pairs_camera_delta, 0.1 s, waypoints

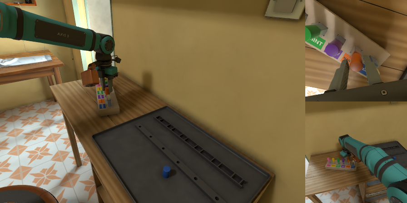R -231 -63 871, -4 86 51, 92 24 -32, 30. Camera 1278, 5 -86 -51

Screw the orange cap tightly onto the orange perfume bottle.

position x=+1 y=-1 z=+0 rotation rx=+1.6 ry=-29.5 rz=-17.5
